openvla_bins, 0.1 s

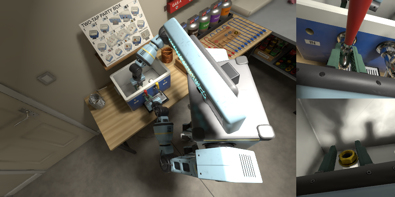R -77 -95 1132, 4 51 86, 85 -48 24, 42. L -5 -12 1055, -46 -48 75, 83 -54 16, 23. Base. Camera 1079, -16 -46 -87

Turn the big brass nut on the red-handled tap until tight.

127 128 127 115 112 138 98 128 128 128 128 128 128 1 128 128 128
